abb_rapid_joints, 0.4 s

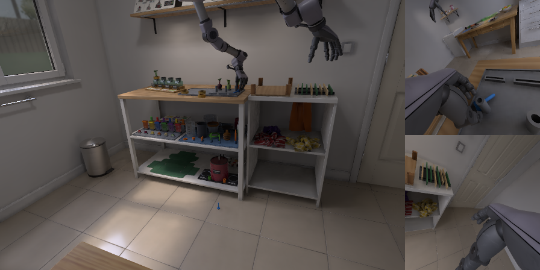R joints -42 67 107 27 -23 42, 354 -517 1130, 0 0 -100, 100 0 0, 96, tips 15 -12 123, 26 105 124, 5 106 125, -16 106 122, -40 102 103. L joints 15 3 49 40 -79 -101, 362 192 900, -17 0 -99, 0 100 0, 36, tips 15 -22 125, 23 -73 126, 5 -72 125, -11 -40 66, -27 -38 60. Torso joints 783. Base. Camera -512 -1271 1206, 33 87 -37, 93 -37 -6
T_ROB_R: MoveAbsJ [-41.8,67.3,106.6,26.9,-23.3,41.9], vmax, fine, tool0;
T_ROB_R: g_MoveTo 96.0;
T_ROB_R: Set_thumb [15.0,-12.1,123.1];
T_ROB_R: Set_index [25.9,105.4,124.4];
T_ROB_R: Set_middle [5.0,106.3,125.3];
T_ROB_R: Set_ring [-16.1,106.2,121.7];
T_ROB_R: Set_little [-39.7,102.0,103.2];
T_ROB_L: MoveAbsJ [15.4,2.6,49.5,40.4,-78.7,-100.7], vmax, fine, tool0;
T_ROB_L: g_MoveTo 35.5;
T_ROB_L: Set_thumb [14.9,-21.8,124.8];
T_ROB_L: Set_index [22.8,-72.7,125.6];
T_ROB_L: Set_middle [5.0,-72.1,125.5];
T_ROB_L: Set_ring [-11.3,-40.0,65.6];
T_ROB_L: Set_little [-27.1,-37.8,59.6];
Set_torso [783.1];
Set_base [0.0,0.0,0.0];

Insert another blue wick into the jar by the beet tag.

T_ROB_R: MoveAbsJ [-41.8,67.3,106.7,27.0,-23.3,41.8], vmax, fine, tool0;
T_ROB_L: MoveAbsJ [17.7,2.0,44.0,40.3,-76.0,-102.6], vmax, fine, tool0;
T_ROB_L: Set_thumb [14.9,-21.7,124.8];
T_ROB_L: Set_index [22.6,-72.7,125.6];
T_ROB_L: Set_middle [5.0,-71.6,125.5];
T_ROB_L: Set_ring [-11.5,-39.9,65.7];
T_ROB_L: Set_little [-27.1,-37.8,59.7];
Set_base [-0.1,0.1,0.0];
